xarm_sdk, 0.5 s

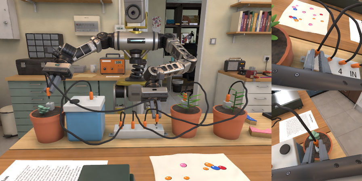R 622 -355 1029, 72 -17 -67, -20 -98 2, 12. L 646 68 928, 74 4 -67, 6 -100 0, 12. Base. Camera 1290 -36 1206, -96 3 -26, 3 100 1
right.set_servo_cartesian([622.0, -354.9, 1028.9, 178.0, -47.9, -10.2])
right.set_gripper_position(96)
left.set_servo_cartesian([646.4, 67.7, 928.4, 179.9, -47.8, 3.3])
left.set_gripper_position(95)
base.move(0.0, 0.0, 0.0)

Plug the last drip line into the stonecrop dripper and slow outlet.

right.set_servo_cartesian([621.1, -354.8, 1014.2, 179.9, -47.7, -12.1])
right.set_gripper_position(3)
left.set_servo_cartesian([645.4, 69.0, 916.6, 179.2, -47.7, 3.8])
left.set_gripper_position(0)
base.move(0.1, 0.0, 0.0)
